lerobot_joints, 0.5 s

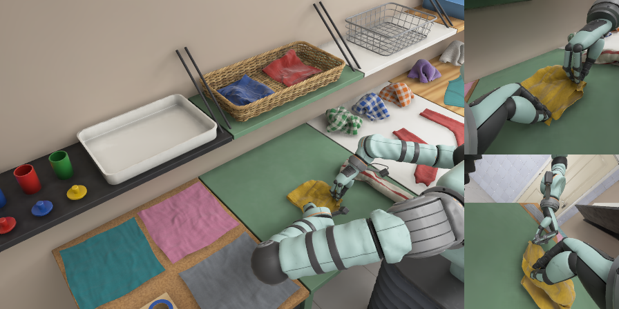R joints 35 25 -38 92 91 -69 -30, 437 -3 34, 3 24 -97, 8 97 24, 0, tips 13 30 105, 17 42 105, 3 39 106. L joints 48 57 -81 115 15 -42 120, 417 98 16, -4 -50 -87, -99 11 -2, 0, tips 11 -40 104, 17 -38 104, 4 -39 105. Torso joints 236. Base. Camera -146 796 1028, 64 -42 -65, -58 -81 -4
{"right_j1.pos": 35.0, "right_j2.pos": 25.3, "right_j3.pos": -38.2, "right_j4.pos": 91.9, "right_j5.pos": 90.8, "right_j6.pos": -68.7, "right_j7.pos": -29.7, "right_grip.pos": 0, "right_thumb_x.pos": 12.7, "right_thumb_y.pos": 29.8, "right_thumb_z.pos": 105.2, "right_index_x.pos": 16.9, "right_index_y.pos": 41.6, "right_index_z.pos": 105.3, "right_middle_x.pos": 2.8, "right_middle_y.pos": 39.1, "right_middle_z.pos": 106.1, "left_j1.pos": 48.1, "left_j2.pos": 57.2, "left_j3.pos": -80.7, "left_j4.pos": 114.8, "left_j5.pos": 15.4, "left_j6.pos": -41.9, "left_j7.pos": 120.1, "left_grip.pos": 0, "left_thumb_x.pos": 10.6, "left_thumb_y.pos": -39.5, "left_thumb_z.pos": 103.9, "left_index_x.pos": 17.1, "left_index_y.pos": -38.5, "left_index_z.pos": 104.2, "left_middle_x.pos": 3.6, "left_middle_y.pos": -39.4, "left_middle_z.pos": 104.6, "t1.pos": 236.4, "forward.pos": 0.0, "left.pos": 0.0, "turn_left.pos": 0.0}

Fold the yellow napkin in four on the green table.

{"right_j1.pos": 31.7, "right_j2.pos": 25.2, "right_j3.pos": -34.7, "right_j4.pos": 90.3, "right_j5.pos": 96.9, "right_j6.pos": -66.9, "right_j7.pos": -38.8, "right_grip.pos": 0, "right_thumb_x.pos": 13.9, "right_thumb_y.pos": 47.2, "right_thumb_z.pos": 98.7, "right_index_x.pos": 16.4, "right_index_y.pos": 31.7, "right_index_z.pos": 101.2, "right_middle_x.pos": 3.9, "right_middle_y.pos": 33.4, "right_middle_z.pos": 102.8, "left_j1.pos": 48.1, "left_j2.pos": 57.1, "left_j3.pos": -80.7, "left_j4.pos": 114.6, "left_j5.pos": 15.3, "left_j6.pos": -41.9, "left_j7.pos": 120.1, "left_grip.pos": 0, "left_thumb_x.pos": 14.5, "left_thumb_y.pos": -55.3, "left_thumb_z.pos": 97.2, "left_index_x.pos": 16.3, "left_index_y.pos": -28.3, "left_index_z.pos": 99.6, "left_middle_x.pos": 4.1, "left_middle_y.pos": -35.8, "left_middle_z.pos": 102.8, "t1.pos": 236.3, "forward.pos": 0.1, "left.pos": 0.0, "turn_left.pos": 0.0}
